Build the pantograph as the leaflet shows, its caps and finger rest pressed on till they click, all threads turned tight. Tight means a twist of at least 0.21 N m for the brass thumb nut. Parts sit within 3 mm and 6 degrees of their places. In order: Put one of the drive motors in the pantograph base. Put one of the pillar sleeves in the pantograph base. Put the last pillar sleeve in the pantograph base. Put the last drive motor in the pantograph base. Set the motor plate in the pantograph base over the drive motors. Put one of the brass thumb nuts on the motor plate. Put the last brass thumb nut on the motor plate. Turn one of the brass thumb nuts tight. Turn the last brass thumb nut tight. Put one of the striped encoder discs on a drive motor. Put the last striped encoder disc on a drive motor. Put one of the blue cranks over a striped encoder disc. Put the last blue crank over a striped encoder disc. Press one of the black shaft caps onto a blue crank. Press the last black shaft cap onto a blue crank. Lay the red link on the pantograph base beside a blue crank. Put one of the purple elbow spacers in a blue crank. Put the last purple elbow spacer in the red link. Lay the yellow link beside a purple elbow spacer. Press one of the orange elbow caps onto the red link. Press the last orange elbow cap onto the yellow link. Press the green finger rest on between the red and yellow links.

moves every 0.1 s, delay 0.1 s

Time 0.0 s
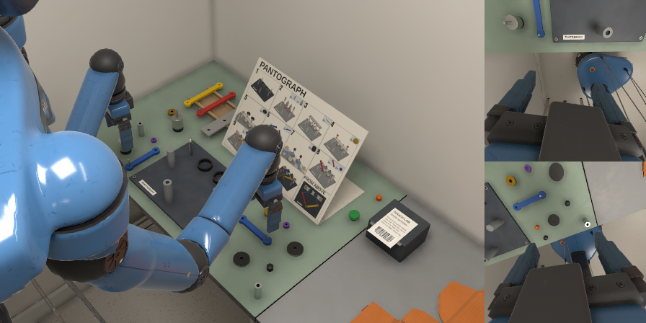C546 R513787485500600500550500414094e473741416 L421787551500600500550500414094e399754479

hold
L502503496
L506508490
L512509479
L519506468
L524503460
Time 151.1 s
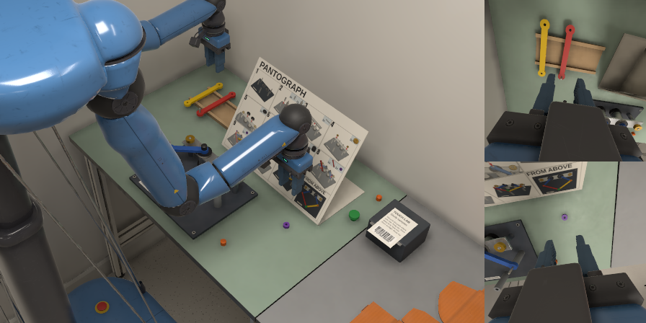C546 R533803520500600500566500425036e466764480 L481801644500600500567500426034e421739591

R499507500e500507500 L500507500e500507500
R500515500e501515500 L500514500e500515500
R500521500e501520500 L499521500e500520500
R500525500e500521500 L500525500e501520500
R500524500e500520500 L500525500e501520500
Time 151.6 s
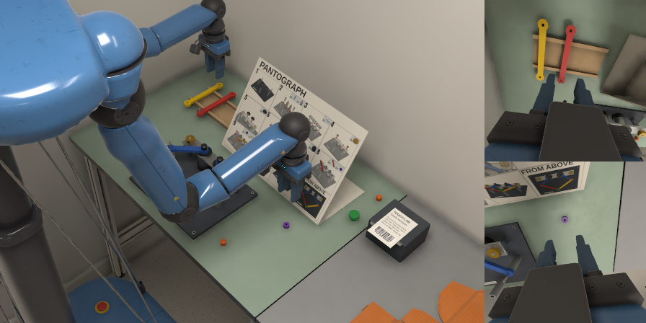C546 R532812520500600500566500425036e466772479 L481810644500600500567500426034e421746591

R500520500e501520500 L500521499e501520500
R500518500e501520500 L500518500e500520500
R500519500e501520500 L499518500e500520500
R500519500e501520500 L499519500e500520500
R500519500e501520500 L500519500e500520500
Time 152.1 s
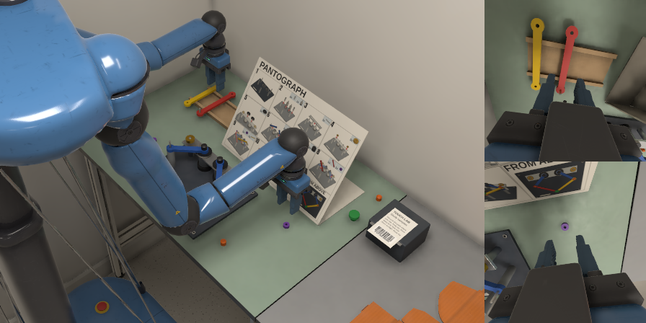C546 R532824520500600500566500425036e466783479 L481822644500600500567500426034e421758591

R500518500e501520500 L500519500e501520500
R500515500e501520501 L500515500e500520500
R499509499e501515501 L500508499e500515500
hold
L500500500
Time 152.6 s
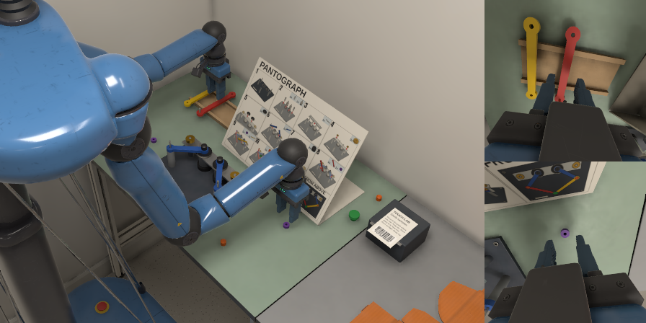C546 R532830520500600500566500425036e466791480 L481828644500600500567500426034e421766591

R500500500
hold
hold
L500506500
L499513500
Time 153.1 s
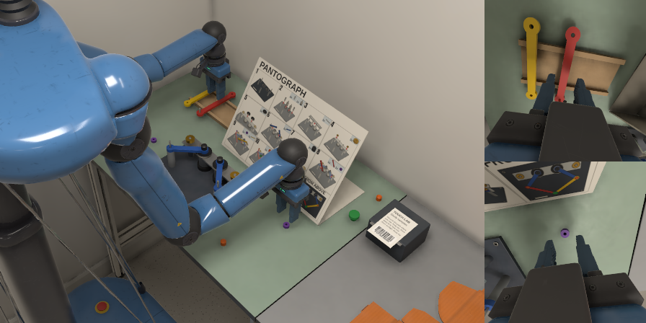C546 R533830520500600500566500425036e466791480 L481830644500600500567500426034e421766591

L499519499
L500522500
L500519500
L500512500
L500505500
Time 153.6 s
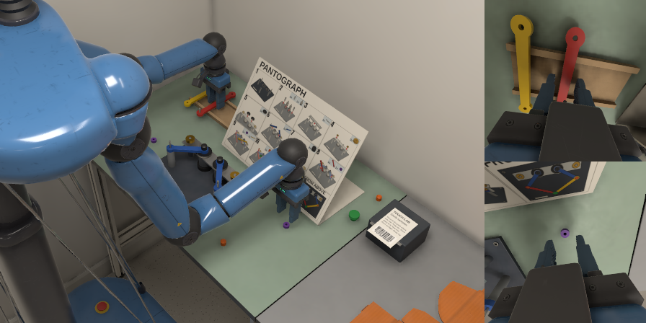C546 R533830520500600500566500425036e466791480 L481839644500600500567500426034e422764592

hold
hold
L500500500500499501466
L500500500
L500499500500500500500
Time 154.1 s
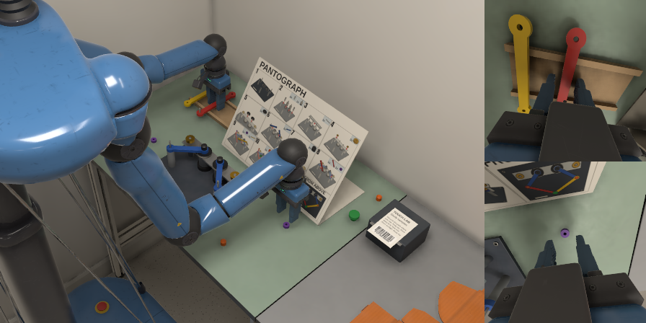C546 R532830520500600500566500425036e466791480 L481840644500600500567500426034e423763592

hold
hold
hold
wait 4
R500498500 L500498500
R500492500e501493500 L500493500e500494500
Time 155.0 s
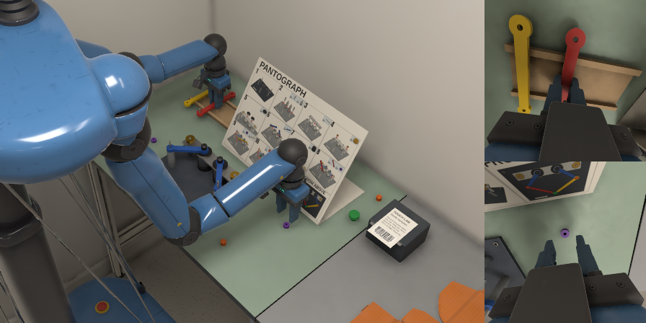C546 R532830520500600500566500425036e466791480 L481840644500600500567500426015e423764592

R500485500e500485500 L500486500e500485500
R499479499e500480500 L500478500e499481499
R499474499e501479501 L499473499e498482498
R499476500e501479501 L499476499e499481499
R500479500e501479500 L500479500e500479500
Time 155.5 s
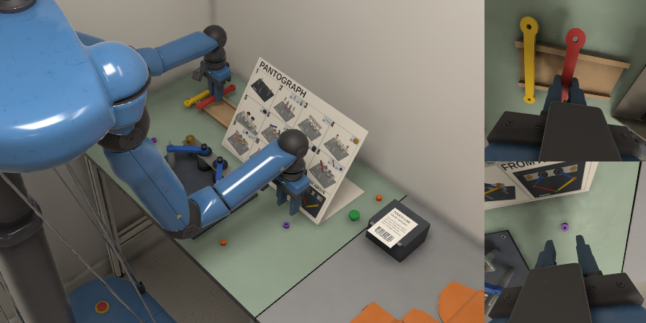C546 R532820520500600500566500425036e466781480 L481829643500600500567500426015e422754591

R500481500e500480500 L501480500e500479500
R500480500e501480500 L500480500e500480500
R500480500e501480500 L500480500e500480500
R500480500e501480500 L499480500e500480500
R500481500e500480500 L500480500e500480500
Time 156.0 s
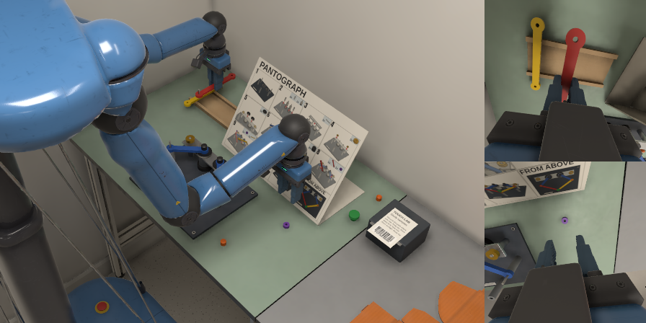C546 R533809520500600500566500425036e466770480 L481818644500600500567500426015e422743591

R500484500e500481500 L500484500e500480500
R500490500e499484499 L500490500e501482501
hold
R499500499
hold
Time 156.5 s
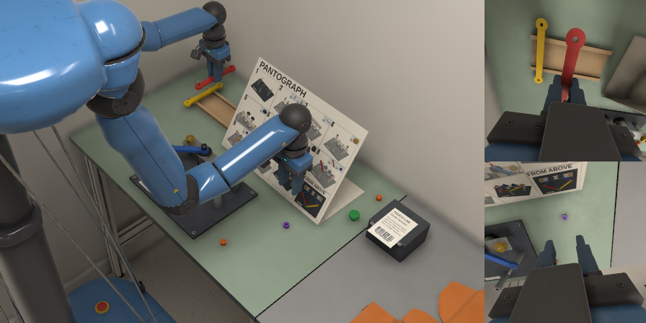C546 R532803520500600500566500425036e466764480 L481812644500600500567500426015e423736592

R500499500
hold
L499499497
L497499491500498500500
L494499482500495500500
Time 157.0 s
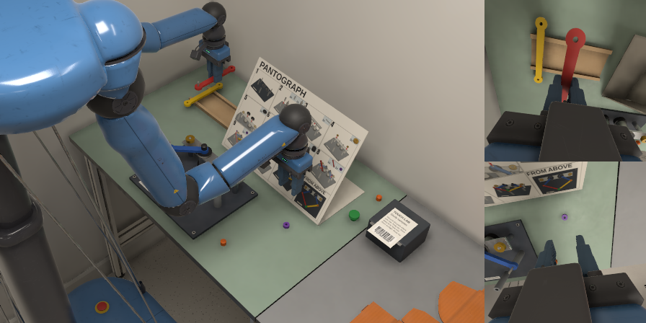C546 R533803520500600500566500425036e466764480 L480812641500600500569500428015e422739590

L489499471500491500500
L486498461500489500500
L484498455500488500500
L483498453500487500500
L483498453499486500500
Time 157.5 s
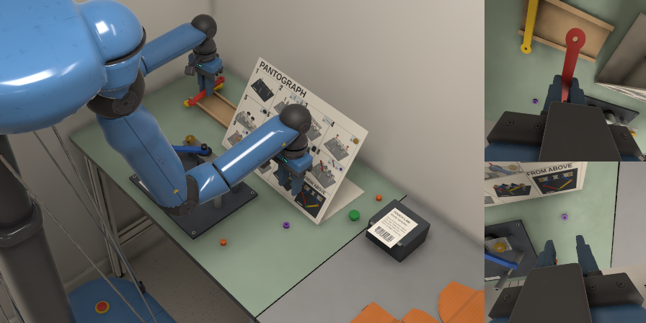C546 R532803520500600500566500425036e466764480 L473811621500600501582500443015e408755573

L483498452499486500500
L483499452499486501500
L483499453499486501500
L484498453500487500500
L484498452500487500500
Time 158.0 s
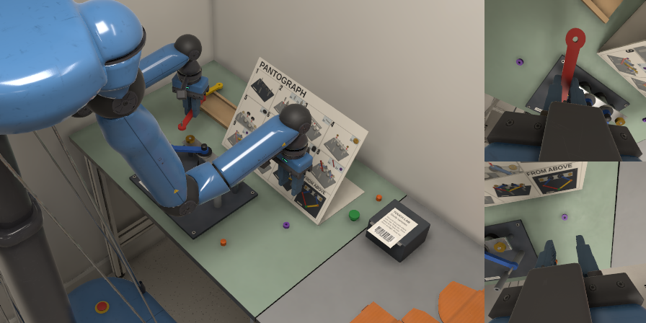C546 R532803520500600500566500425036e466764480 L463810595500600501594500466015e393764558

L483498452499486500500
L483499453499486500500
L484499455499487500500
L486499461499489500500
L490499471499492500500
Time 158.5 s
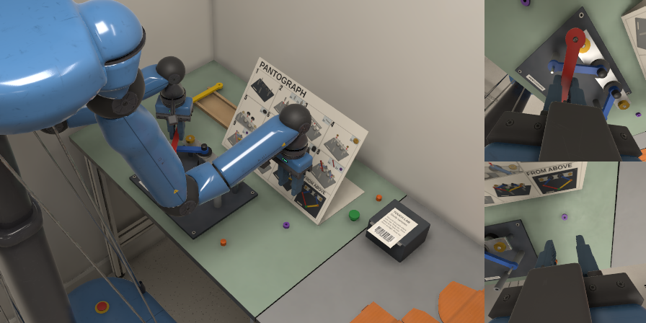C546 R532803520500600500566500425036e466764480 L454809570500600501600500490015e379767548

L493499479500494500500
L494500483500495500500
L495502484499495500500
L495503485499496500500
L496505488500497500500
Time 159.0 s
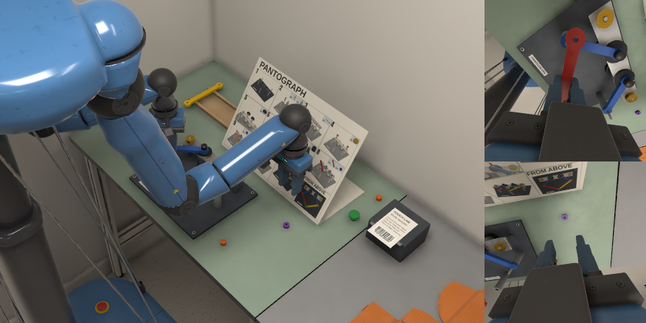C546 R532803520500600500566500425036e466764480 L451810560500600500600500500015e374768547

L498508493
L499508498
L499504500
hold
L500500500
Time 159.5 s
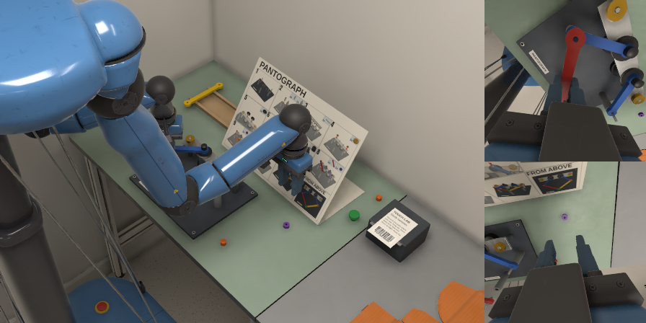C546 R532803520500600500566500425036e466764480 L450813558500600500600500501015e372768546

hold
R500501500 L500501500
R500503500 L500504500
R500507500 L500506500
R500512500 L500506500
R500517500 L500507500
